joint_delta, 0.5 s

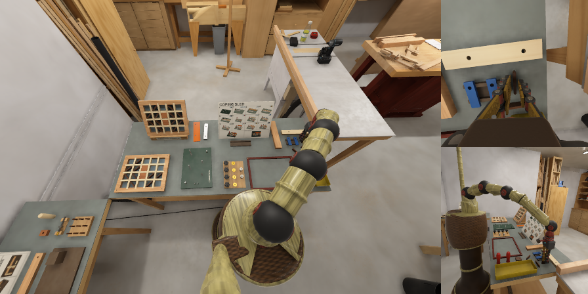R joints 51 74 14 37 0 54 -35, 540 -627 883, 0 -1 -100, -27 -96 1, 17. Torso joints 416. Base. Camera 44 167 1892, 48 -10 -87, -22 -98 0

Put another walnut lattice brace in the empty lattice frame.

R500499500501499499501483 B500500500
